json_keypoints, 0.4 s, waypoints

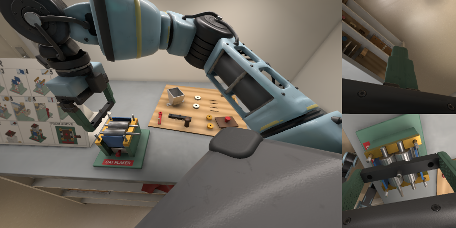R 503 -64 163, 0 -1 -100, 66 -75 1, 103. L 374 363 247, 0 0 -100, 26 97 0, 0. Base. Head -42 44. Camera 191 -54 387, 54 -48 -69, -67 -75 0
{"right": {"points": [502.8, -63.5, 283.5, 462.5, -18.0, 163.0, 543.5, -111.0, 163.9]}, "left": {"points": [374.8, 362.9, 367.2, 377.0, 372.3, 247.2, 371.8, 353.0, 247.3]}, "base": [0.0, 0.0, 0.000], "head": [-0.730, 0.767]}

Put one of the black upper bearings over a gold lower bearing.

{"right": {"points": [503.9, -50.5, 272.3, 464.0, -11.6, 151.8, 544.8, -91.1, 152.7]}, "left": {"points": [372.9, 362.7, 367.5, 377.0, 371.9, 247.5, 371.7, 352.4, 247.5]}, "base": [0.1, 0.2, 0.000], "head": [-0.737, 0.767]}
